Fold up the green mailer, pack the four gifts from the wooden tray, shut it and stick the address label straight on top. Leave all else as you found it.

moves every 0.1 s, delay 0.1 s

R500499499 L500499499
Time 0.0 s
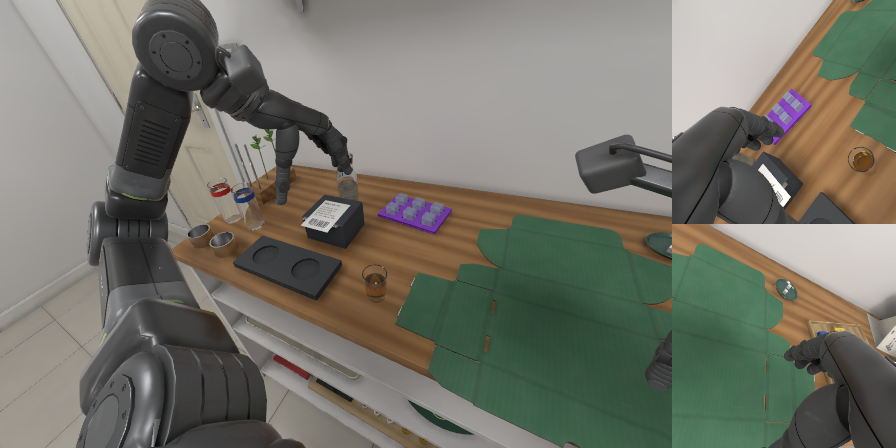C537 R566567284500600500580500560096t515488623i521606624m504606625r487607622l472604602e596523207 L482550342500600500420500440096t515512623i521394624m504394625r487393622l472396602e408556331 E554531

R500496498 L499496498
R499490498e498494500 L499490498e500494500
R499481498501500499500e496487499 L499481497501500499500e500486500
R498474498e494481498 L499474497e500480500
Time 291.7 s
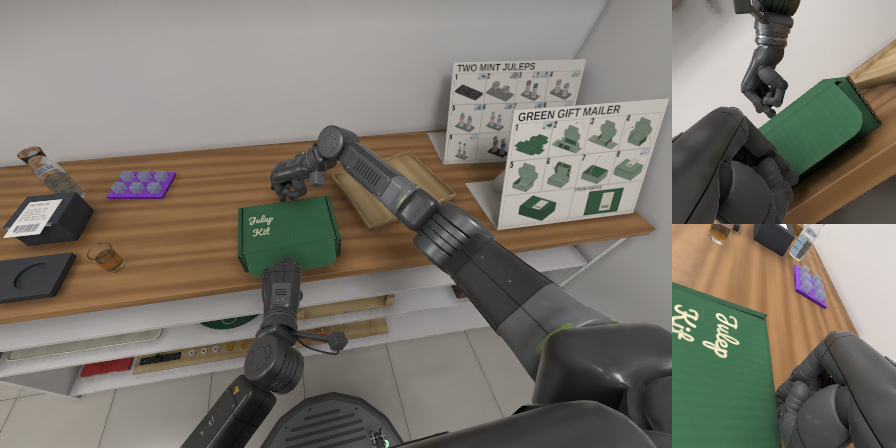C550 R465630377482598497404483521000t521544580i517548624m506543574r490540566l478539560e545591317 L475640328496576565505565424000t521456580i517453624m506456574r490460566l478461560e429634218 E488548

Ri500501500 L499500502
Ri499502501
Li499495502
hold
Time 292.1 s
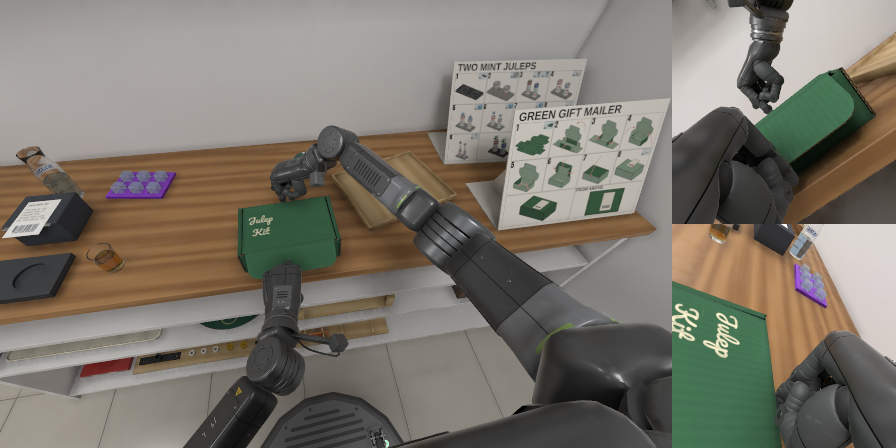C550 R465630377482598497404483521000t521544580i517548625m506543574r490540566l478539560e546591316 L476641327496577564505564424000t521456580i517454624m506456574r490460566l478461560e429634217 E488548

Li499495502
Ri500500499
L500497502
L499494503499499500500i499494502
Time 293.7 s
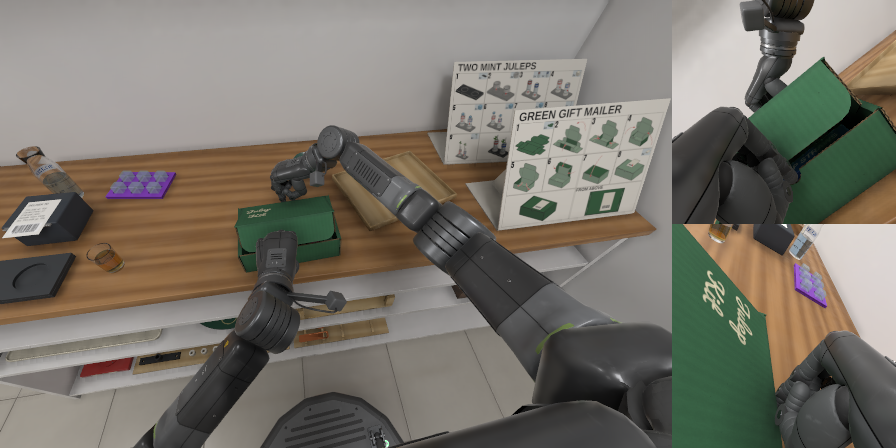C550 R465630377482598497404483521000t521544580i517549625m506543574r490540566l478539560e546590316 L474627335496584554506555416000t521456580i517450625m506456574r490460566l478461560e426632235 E488548

L500502501491500499500e495494518
L500506498490500499500
Ri500502500 L500509497491500499500i499496501e497496510
L500512497493500500500i500501500e496498505
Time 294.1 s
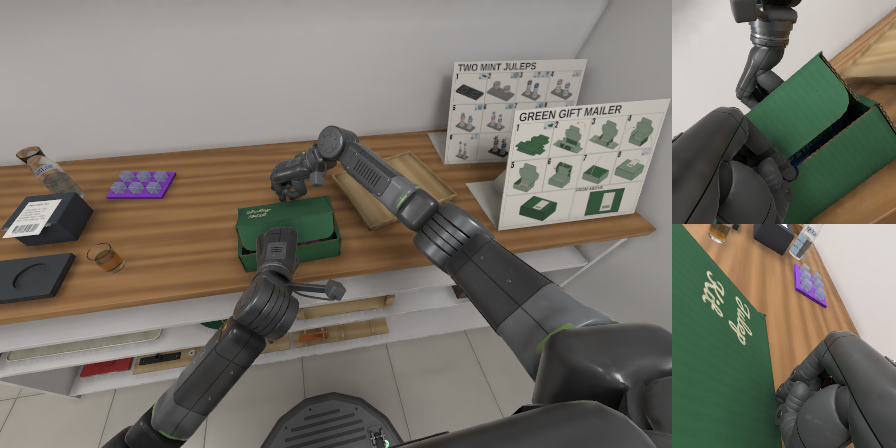C550 R465630377482598497404483521000t521544580i517549625m506543574r490540566l478539560e546591316 L474628335497589545506545411000t521456580i516445626m506457574r490460566l478461560e425630242 E488548

Ri499503500 L500515498i501506498
L501517498i501507498
L501515498m500498502
L500510499i500503499
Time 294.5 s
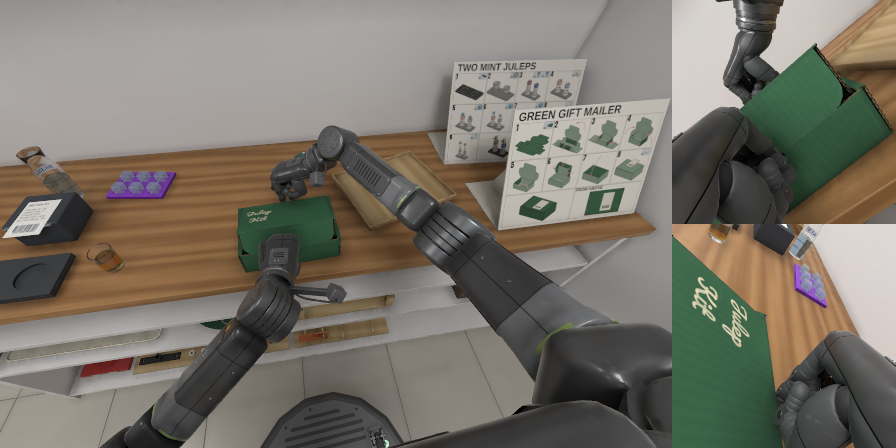C550 R465630377482598497404483521000t521544580i517549625m506543574r490540566l478539560e546591316 L474634334497591541506542409000t521456580i517450625m506457573r490460566l478461560e424630242 E488548

Ri499503500 Li500501500
hold
hold
L499498502
L499493503498499500500
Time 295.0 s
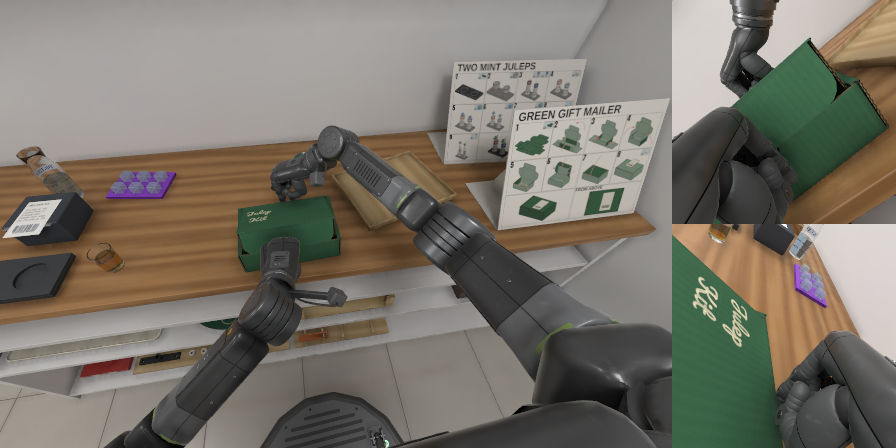C550 R465630377482598497404483521000t521544580i517550625m506543574r490540566l478539560e545591316 L475635333497591542506542409000t521456580i517452625m506457574r490460566l478461560e424630240 E488548

L499490504
L499490504
Ri499503501 L499494503m500498502
Ri499504501 L499497503
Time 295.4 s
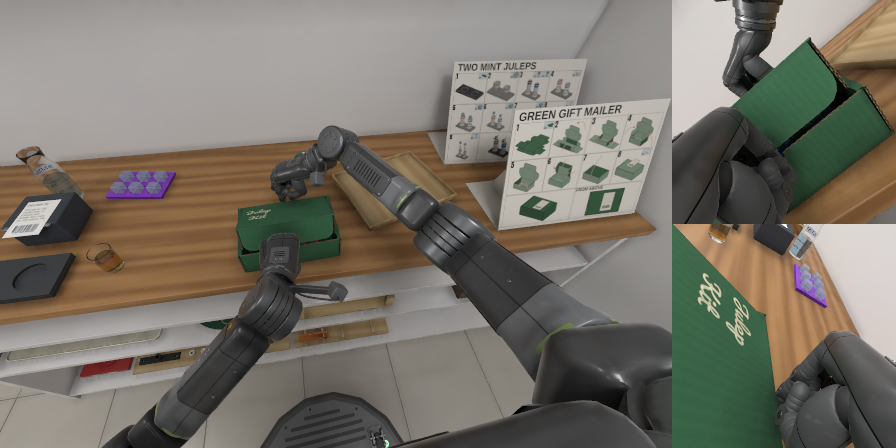C550 R465630377482598497404483521000t521544580i517550625m506543574r490540566l478539560e546591316 L474632334496591541507541409000t521456580i517452625m506457574r490460566l478461560e425630242 E488548

Ri500502500 L500502501
Ri500500499 L500505500m500499501
L500507499
Ri500500499 L500506499
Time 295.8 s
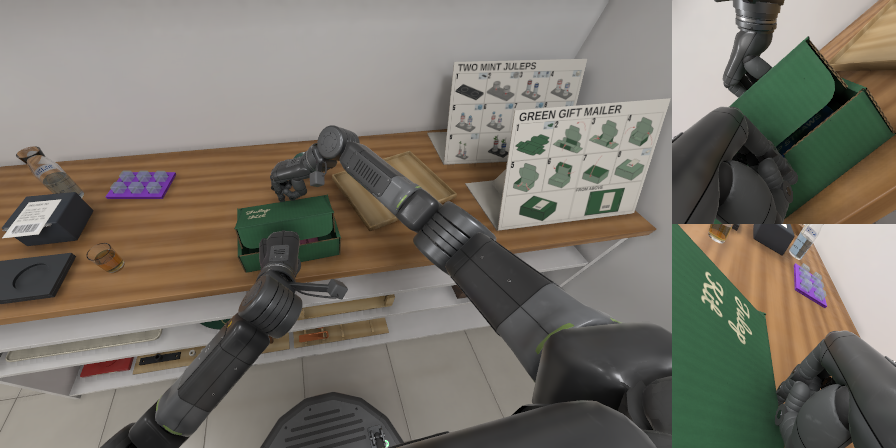C550 R465630377482598497404483521000t521544580i517551625m506543574r490540566l478539560e546591316 L474633335496591541507541409000t521456580i517452625m506456575r490460566l478461560e425630242 E488548

Ri500500499 L500505499
L500504498
Lm499500500
hold
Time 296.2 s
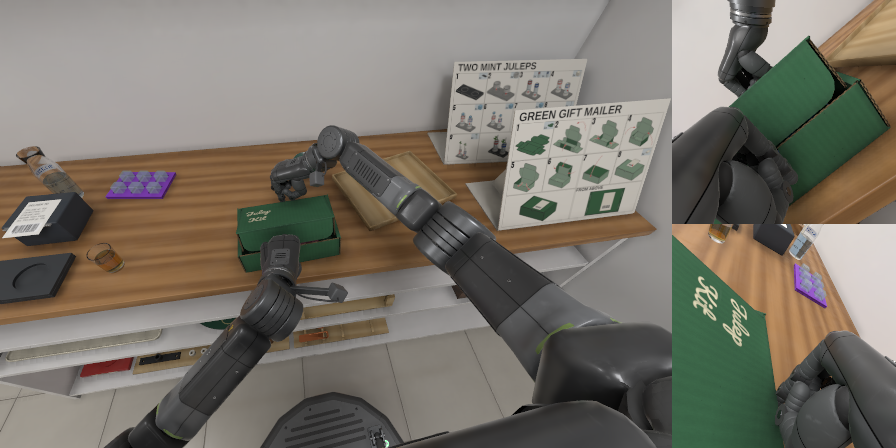C550 R465630377482598497404483521000t521544580i517551625m506543574r490540566l478539560e546590316 L475635334496591541507541409000t521456580i517452625m506456575r490460566l478461560e425630241 E488548

hold
Lm501500500
R501497498
R501484498 L500500499
R502469497501499499500 L500499498
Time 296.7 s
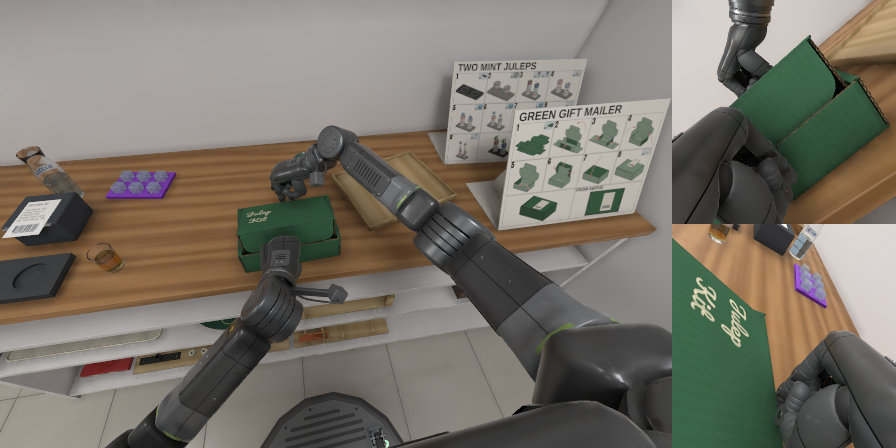C550 R465630377482598497404483521000t521544580i517550625m506543574r490540566l478539560e546591316 L475635334496591541507541409000t521456580i517452625m506456574r490460566l478461560e425630241 E488548

R508464486503497499500
R516472473504495497500i500501500 L500499499
R521485463504494497500i500501500
R519492463503494497500i500501500e535508493
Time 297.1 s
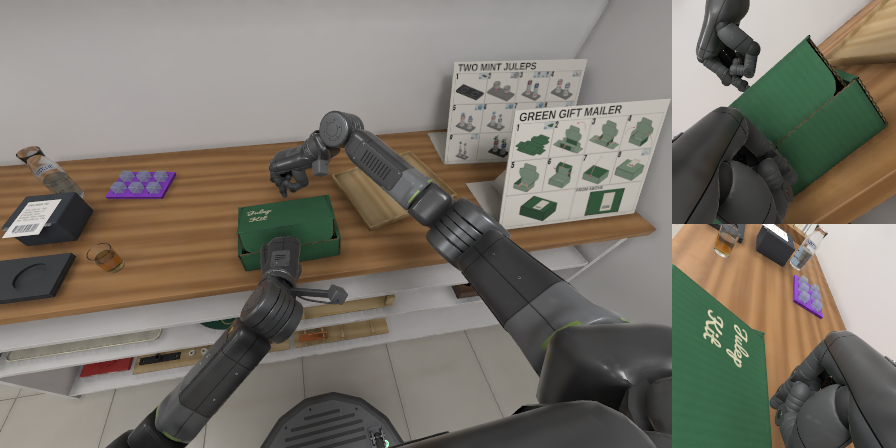C550 R468619372484599499403484517000t521544580i517547624m506543574r490540566l478539560e553590317 L475636334496591540507541409000t521456580i517452625m507456574r490460566l478461560e425630241 E488548

R514500470502496498500i500501500 Lm499500500
R507503480i500501500 L500499499
R502505488i500501500 L500499497
R501505492i500501500 L501498493
